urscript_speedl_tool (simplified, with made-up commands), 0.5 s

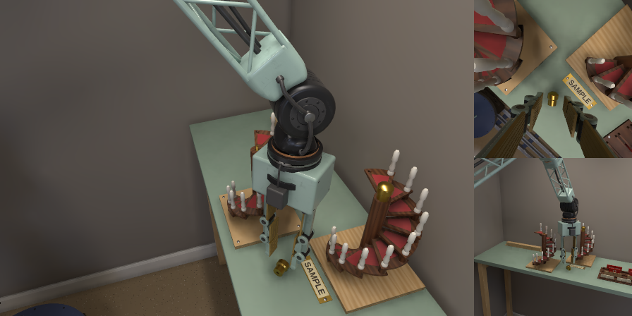R 61 582 405, -5 100 -7, 82 0 -58, 46. Base. Camera 652, -4 63 78, 100 7 0

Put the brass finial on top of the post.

speedl(in_tool([0.001, 0.001, 0.050, 0.00, 0.00, 0.02]), a=5)
rq_move(188)
set_base([0.000, 0.000, 0.000])
